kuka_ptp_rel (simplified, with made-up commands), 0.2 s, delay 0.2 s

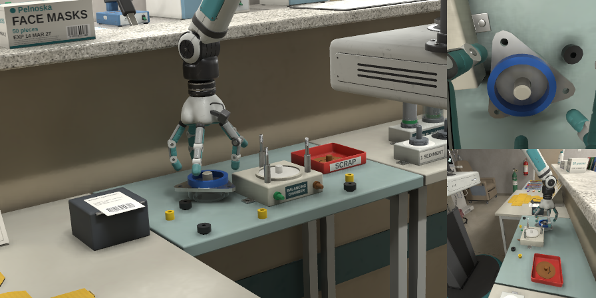R joints -14 60 83 0 37 -15, 641 148 83, 0 0 -100, 88 48 0, 113, tips 0 -67 147, 113 -37 129, 37 51 147, -37 50 147, -112 -37 130. Torso joints 799. Base. Camera -678 972 532, 81 -53 -26, -56 -82 -6

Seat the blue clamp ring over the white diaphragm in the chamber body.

PTP_REL {A1 -0.04, A2 1.05, A3 -0.51, A4 0.00, A5 -0.55, A6 0.04}
GRIP(102.3)
SET_thumb({thumb_x 0.0, thumb_y -2.4, thumb_z 0.0})
SET_index({index_x -1.9, index_y -0.1, index_z 1.9})
SET_middle({middle_x -2.1, middle_y -3.5, middle_z -1.0})
SET_ring({ring_x 3.4, ring_y -3.3, ring_z -1.0})
SET_little({little_x 1.9, little_y 1.4, little_z 2.1})
